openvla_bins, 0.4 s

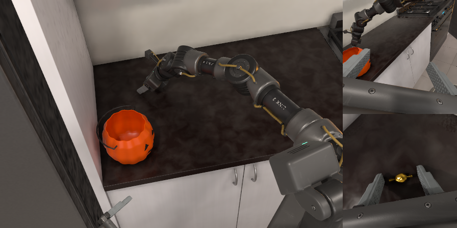R -103 -116 1595, -54 27 80, 45 -70 55, 64. L -66 251 955, 59 -43 68, 67 74 -12, 110. Camera 1160, -7 -64 -77

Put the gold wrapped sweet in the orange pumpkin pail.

128 128 128 128 128 128 130 128 128 128 128 128 128 255
